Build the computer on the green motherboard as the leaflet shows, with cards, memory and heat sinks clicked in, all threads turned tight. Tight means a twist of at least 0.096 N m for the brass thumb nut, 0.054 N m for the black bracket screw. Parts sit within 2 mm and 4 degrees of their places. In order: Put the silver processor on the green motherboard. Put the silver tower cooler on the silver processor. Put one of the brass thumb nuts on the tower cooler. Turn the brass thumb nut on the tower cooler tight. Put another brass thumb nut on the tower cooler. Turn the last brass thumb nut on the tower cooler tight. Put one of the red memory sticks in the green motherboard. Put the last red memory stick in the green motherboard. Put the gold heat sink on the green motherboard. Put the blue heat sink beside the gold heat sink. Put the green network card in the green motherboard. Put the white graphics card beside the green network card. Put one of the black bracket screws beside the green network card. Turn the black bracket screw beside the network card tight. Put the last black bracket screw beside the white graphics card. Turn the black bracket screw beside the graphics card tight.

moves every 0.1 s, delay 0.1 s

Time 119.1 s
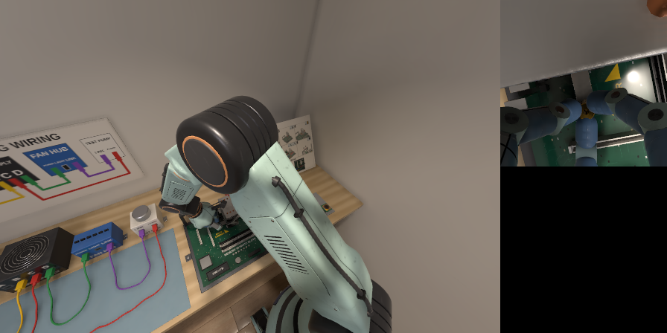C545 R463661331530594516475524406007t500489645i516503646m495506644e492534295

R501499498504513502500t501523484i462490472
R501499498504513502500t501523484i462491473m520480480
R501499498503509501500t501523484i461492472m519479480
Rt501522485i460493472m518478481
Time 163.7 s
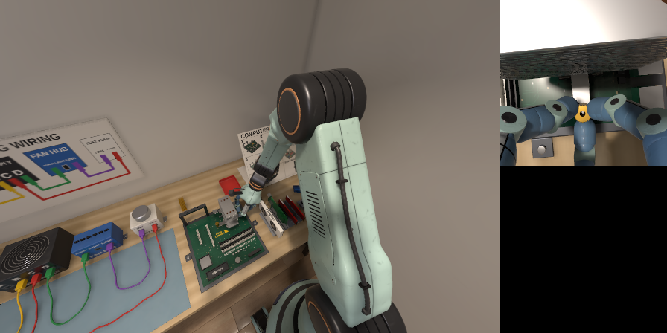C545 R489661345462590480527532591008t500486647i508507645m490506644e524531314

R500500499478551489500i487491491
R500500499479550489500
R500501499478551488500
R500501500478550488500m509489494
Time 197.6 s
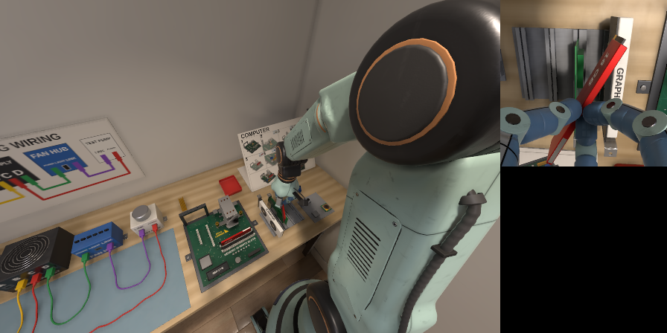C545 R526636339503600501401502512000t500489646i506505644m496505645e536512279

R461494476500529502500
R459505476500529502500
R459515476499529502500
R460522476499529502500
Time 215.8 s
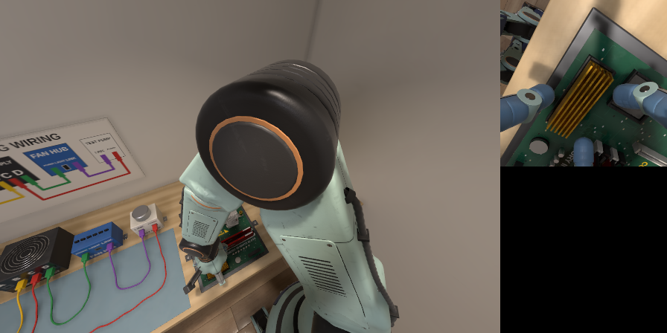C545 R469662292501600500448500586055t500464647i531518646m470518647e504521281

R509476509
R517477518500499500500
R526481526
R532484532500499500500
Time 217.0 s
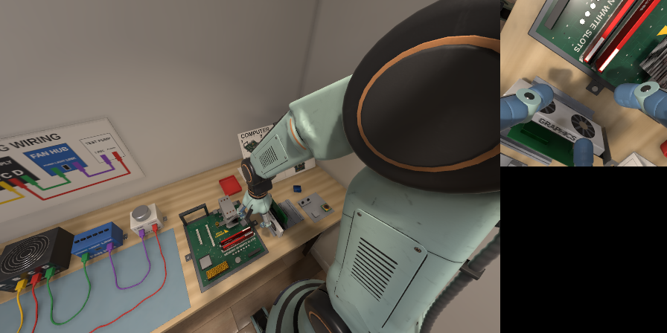C545 R507640329500600500444500583056t500464647i531518646m469518647e532512278

R537501537
R538508538501499499500
R537514538501498499500
R536517537
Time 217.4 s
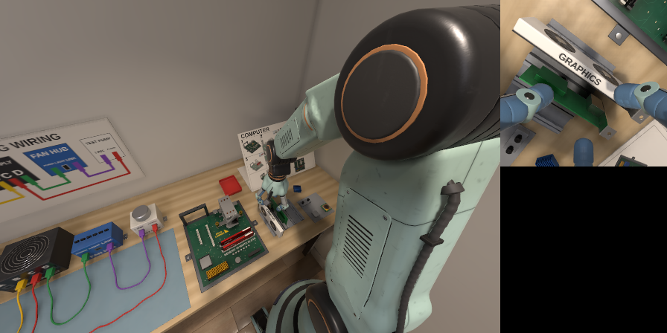C545 R523640345499600499442500581056t500464647i531518646m469518647e534514285

R537519537501499499500
R537520537501499499500
R537520537501498499500
R537520537
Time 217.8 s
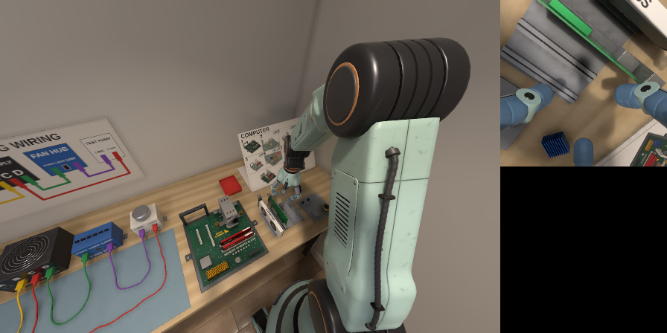C545 R539648361499600499440500580056t500464647i531518646m469518647e537520301

R537520537501499499500
R536519536500499499500
R532517532501498499500
R526515526
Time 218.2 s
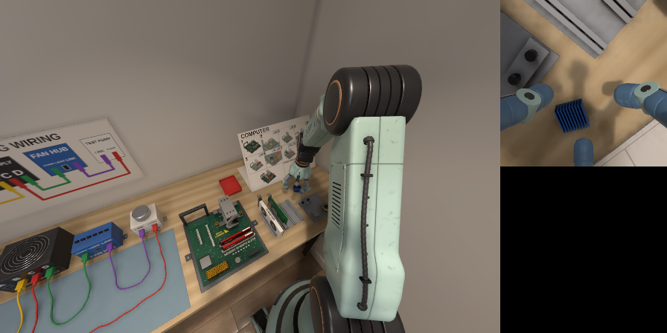C545 R554656376500600499438500579056t500464647i531518646m469518647e544529315

R517510517
R510506510
hold
hold
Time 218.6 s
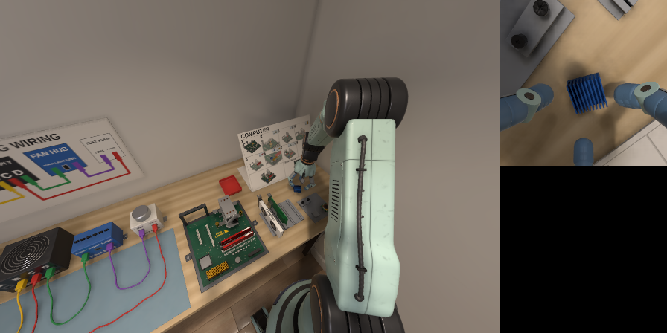C545 R561660383500600500437500578056t500464647i531518646m469518647e548535322

hold
R500506500500499500500
R500513501
R501518501499499500500
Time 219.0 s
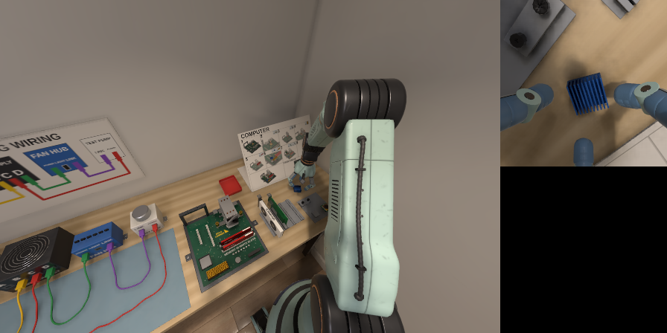C545 R561661383500600500437500578056t500464647i531518646m469518647e548536323

R501519500
R500517500
R500510500
hold
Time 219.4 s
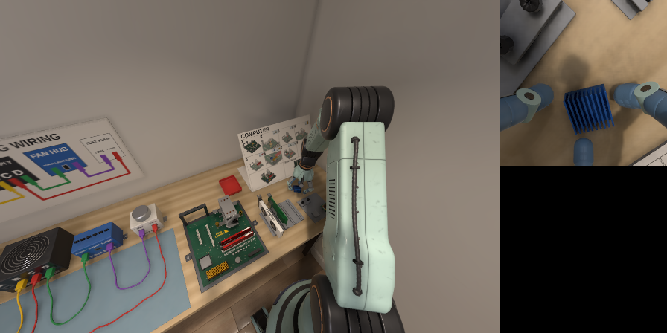C545 R561669383500600499436501577056t500464647i531518646m469518647e549540327

R500501500
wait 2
Rt500505500i496498500m505497500
hold
Rt500505500i496498500m505497500
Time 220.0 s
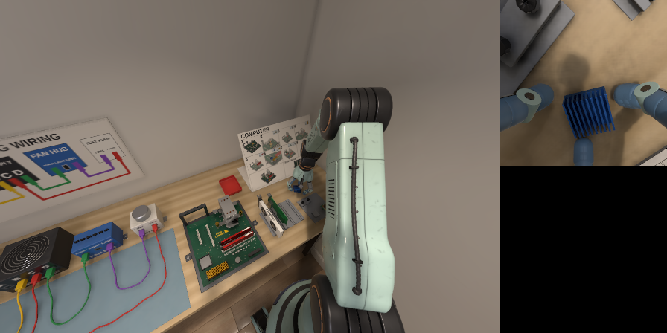C545 R561669383500600500436501577054t500465647i531518646m470517647e549541327

Rt500505500i496498500m505497500
Rt500505500i496498500m505497500
Rt500505500i496497500m505497500
Rt500501500i499499500m502499499
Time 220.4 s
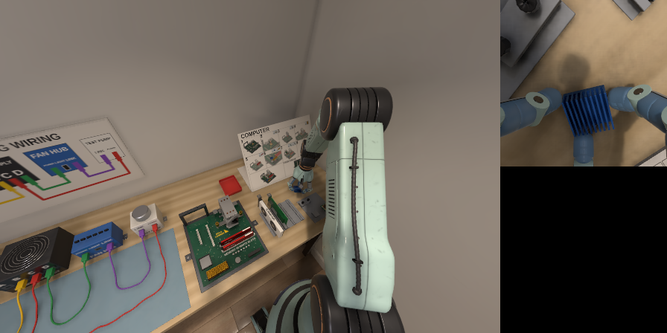C545 R561669383500600500436501577041t500472647i526515647m476514647e549541327

Rt500508497i489493496m512493495
Rt500517493i479488490m521488489
Rt500522490i473484485m527485484
Rm522489487
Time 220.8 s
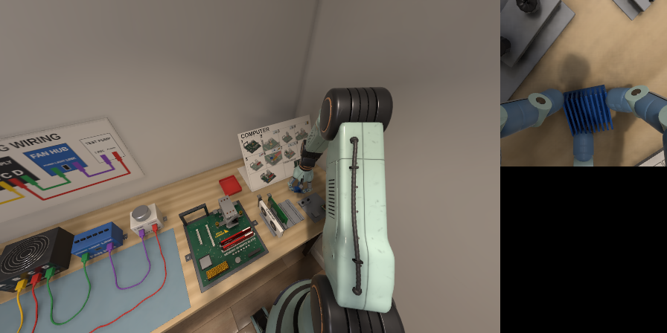C545 R561669383500600500436501577032t500476646i524516646m482508644e549541327

Ri475481484m517495491
Ri476479485m513498495
Ri476478484
Ri477478484
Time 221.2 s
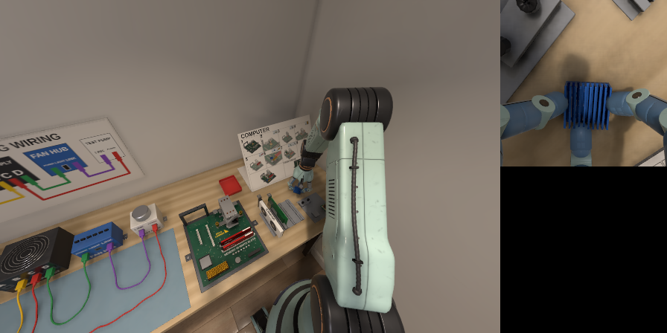C545 R561669383500600500436501577028t500477645i522517646m486506642e549541327

R500499500
R500496500i478477485m514499494
R499491499
R496483497500501500500i479477485m514499494
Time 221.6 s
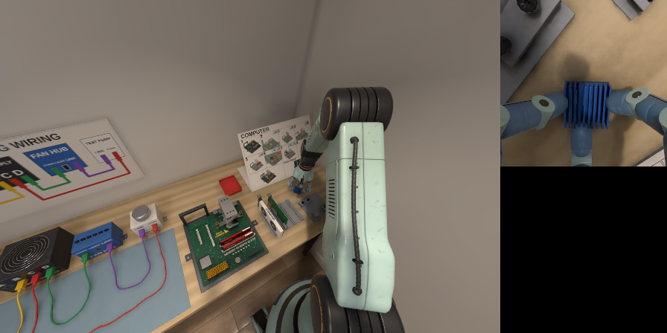C545 R561668383500600500436501577028t500477645i523516646m486506643e548540326

R492477493500502500500
R484473486500504500500i478477485m512499495
R475472479500507500500
R468475474500509500500t501518491m509499496
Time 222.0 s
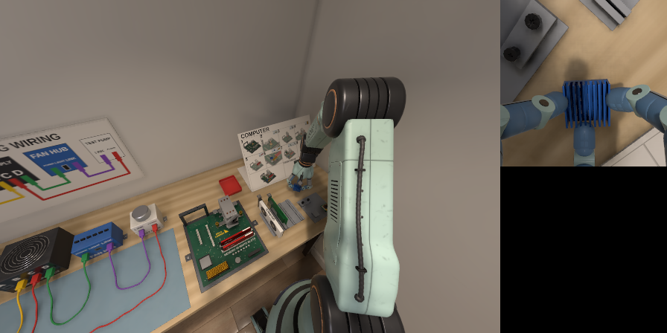C545 R556658379500600500440500580028t500477645i526514646m488508642e544531318

R465476471500510500500
R464477470499510500500t501519491i476477484m508498497
R464477470499510501500
R464477470499510501500t501518491m507499498
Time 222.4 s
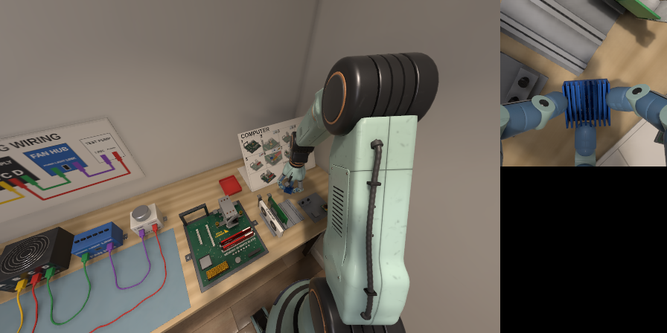C545 R543649368501600500451500587028t500477645i526514646m489508643e539524307

R463477469499510500500
R463477470499510500500
R464478471500509501500t501518491m506499497
R464478470499509501500
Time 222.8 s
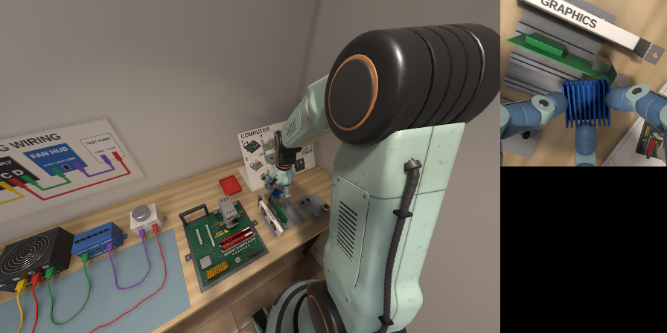C545 R527639355501600500465500594029t500477645i526514646m488509643e534516292

R464479470499510501500t501518491m504499498
R463484469499511501500t501518491i476477483
R461489468499511501500t501518491m503499499
R461496469499510500500t501518491
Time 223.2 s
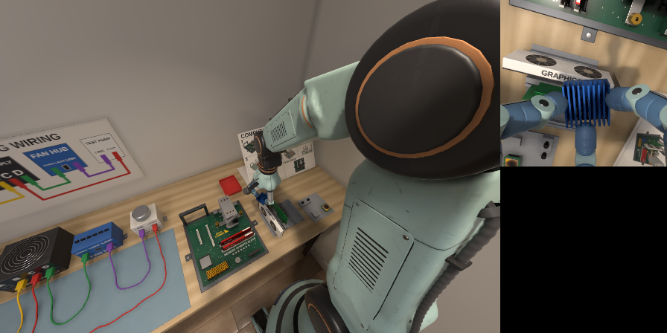C545 R509630340501600500481500598029t500477645i525514646m488509643e534511277

R460501467499510500500t501518491m503500499
R459505466499511501500t501518491i476476483
R459505466500511501500t501518491
R459506466500511501500t501518491
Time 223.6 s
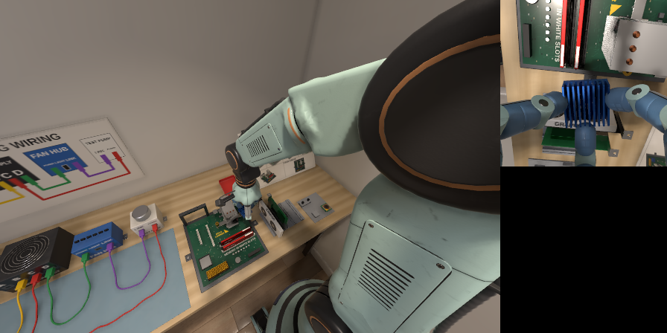C545 R494630327501600500494500600029t500476645i525514646m488509644e533511274

R459506466499511501500t501518491m502499499
R459506467499511501500t501518491
R458506467499511501500t501518491m502499500
R459507467499511501500t501519491
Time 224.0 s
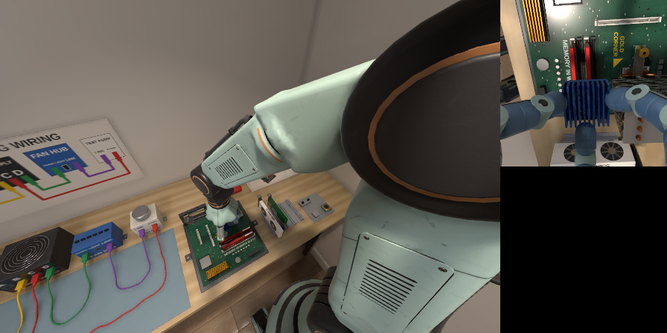C545 R474633311502600501513499599029t500476645i525514646m488509644e526512275

R462509468499511501500t501519491
R469515475499508501500t501519491
R476523481499506501500t501518491
R486533489t501518491
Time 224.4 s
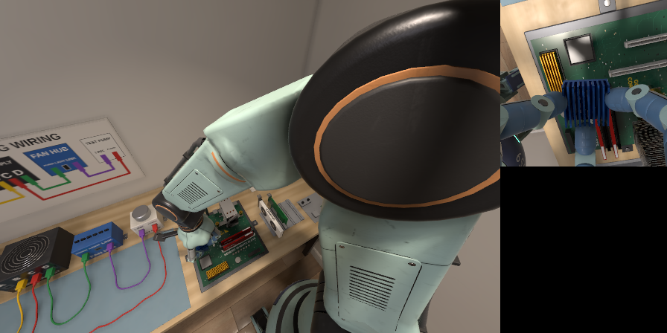C545 R461636300502600500526499597029t500476645i525514646m488509644e519514276

R495538496500502501500t501519491
R499539499500501501500t501519491
R500535499t501519491
R500525500t501519491m502499499
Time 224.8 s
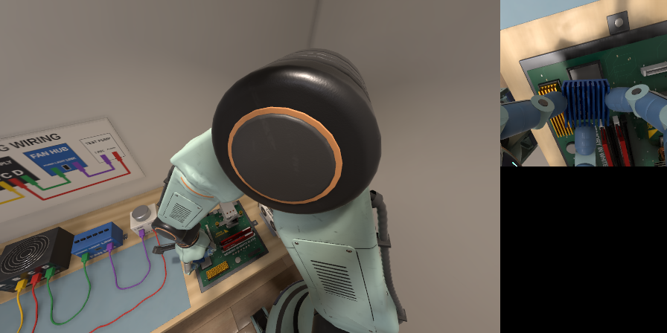C545 R457652297501600500529500596029t500476645i525514646m488509644e506520280

R501516500t501519491
R501508500t501516493i479479486m501499500
Rt501512495i483482490m498500500
Rt501513495
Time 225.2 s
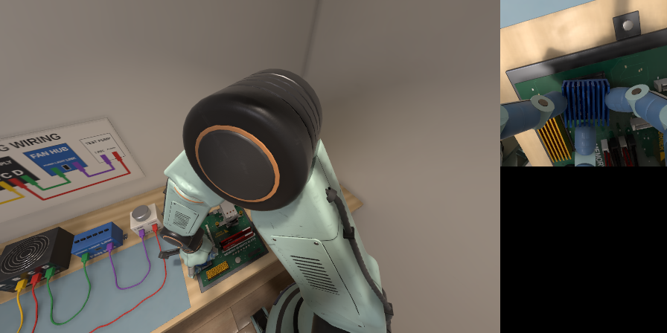C545 R458660297501600500529500596029t500476645i525514646m487509644e501523283

Rt501514494i480480487
R500500500500499500500t501510496i483487491m506496495
R501500501500496501500t501508497i486489494m503497497
R502500502500493501500t501509497i487487494m501499499
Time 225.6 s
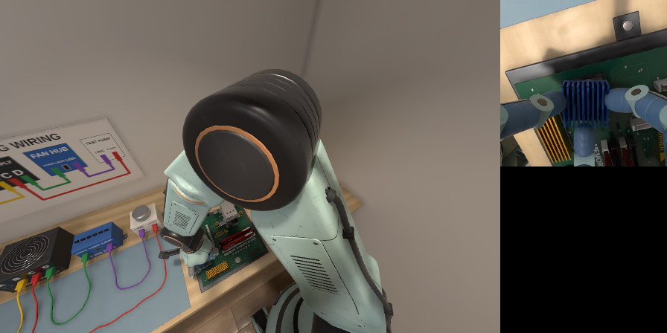C545 R458660297501600500529500596030t500475645i524514645m487508644e501523283

R504500503500491501500t501512495i486485492m503499498
R504501503499489502500t501514494i484483490m507497497
R504501503499490502500t501514494
R504500503500491501500t501514494
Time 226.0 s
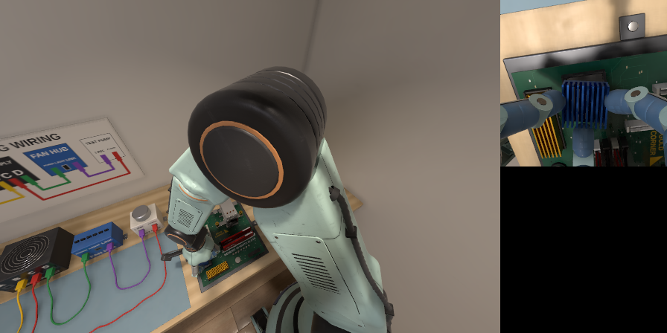C545 R459660298498600499516501599029t500475646i523515645m487508643e502523283

Rt501514494m506498497
hold
Rt501515494i483483490m507498497
hold
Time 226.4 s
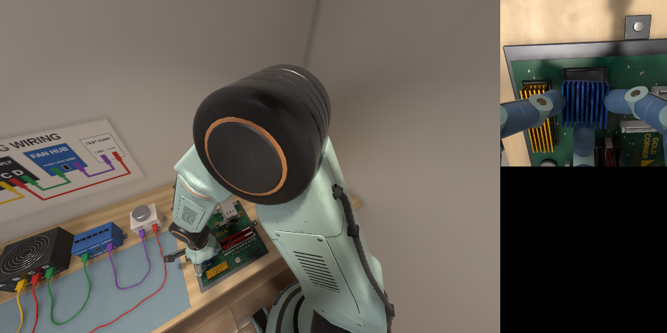C545 R460660299498600499508501600029t500475646i523514645m487508643e503523284

R500501500500499500500t501516493i482482489m508497496
R499503500500497500500t501517493i481481488
R499506500500495500500t501517493
R499509501500495500500t501517492i480481487
R499510501500496500500t501518492i480480487m509496495
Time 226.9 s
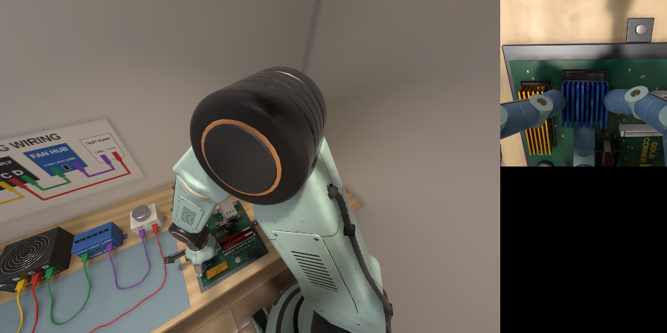C545 R460662299498600499504501600029t500475646i523514645m488508643e501524284

R499509500t501518492i479480487
R500508500500499500500t501519492i479480486m510496495
R500508500
R500509500t501520491i477478485m512495494
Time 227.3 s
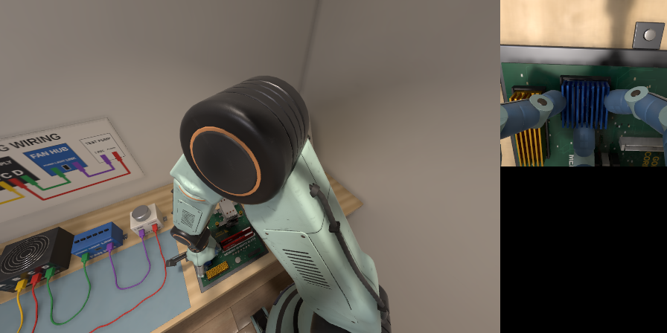C545 R459666299498600499500501600028t500475646i523514645m488508642e498526286

R500509500t501519491i479479486
R499510500i477485488m515491490
hold
R499509500
